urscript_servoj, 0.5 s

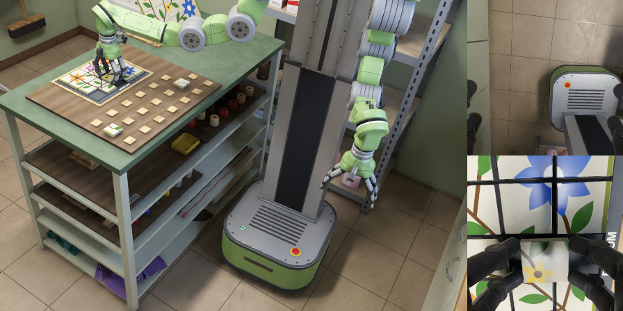R joints 70 20 36 47 135 125 -19, 256 -699 42, -1 -4 -100, 9 99 -4, 45, tips 18 -31 146, 18 30 146, -18 30 146, -18 -30 146. L joints 14 -31 52 95 69 -158 144, 370 271 50, 0 0 -100, 0 -100 0, 126, tips 18 74 147, 18 -74 147, -18 -74 147, -18 74 147. Torso joints 750. Base. Camera 1449 356 1034, -69 -30 -66, -46 88 8
servoj([1.2235, 0.3433, 0.6286, 0.8184, 2.3511, 2.1860, -0.3321]) # right
rq_move(165) # right
set_thumb([0.018, -0.031, 0.146]) # right
set_index([0.018, 0.030, 0.146]) # right
set_middle([-0.018, 0.030, 0.146]) # right
set_ring([-0.018, -0.030, 0.146]) # right
servoj([0.2525, -0.5354, 0.9084, 1.6580, 1.1977, -2.7552, 2.5160]) # left
rq_move(0) # left
set_thumb([0.018, 0.074, 0.147]) # left
set_index([0.018, -0.074, 0.147]) # left
set_middle([-0.018, -0.074, 0.147]) # left
set_ring([-0.018, 0.074, 0.147]) # left
set_torso([0.750])
set_base([0.000, 0.000, 0.0000])

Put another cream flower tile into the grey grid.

servoj([1.2165, 0.3225, 0.6134, 0.8785, 2.3688, 2.0863, -0.2740]) # right
rq_move(154) # right
set_thumb([0.018, -0.032, 0.146]) # right
set_index([0.018, 0.032, 0.146]) # right
set_middle([-0.018, 0.033, 0.146]) # right
set_ring([-0.018, -0.033, 0.146]) # right
servoj([0.2503, -0.5358, 0.9092, 1.6575, 1.1973, -2.7552, 2.5178]) # left
set_base([0.000, 0.000, 0.0001])
